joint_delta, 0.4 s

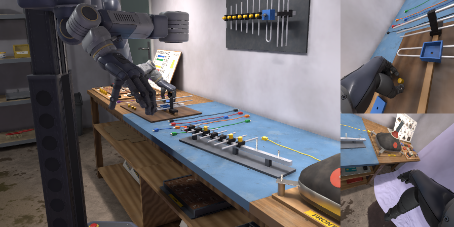R joints 5 88 87 124 -55 -104 -103, 291 -459 264, 0 0 -100, 94 -34 0, 96, tips 15 -12 123, 21 106 124, 4 106 125, -13 107 122, -28 104 102. L joints 79 39 3 50 38 -91 -93, 279 636 30, 5 -1 -100, -98 21 -5, 14, tips 15 -26 124, 15 -67 126, 7 -43 74, -10 -40 66, -22 -39 59. Torso joints 582. Base. Camera 464 -1270 452, -9 97 -24, 100 9 -4

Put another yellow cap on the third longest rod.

L500499500493500507495494t500496501i501506500m500500500r500500500l500500500 B500500500
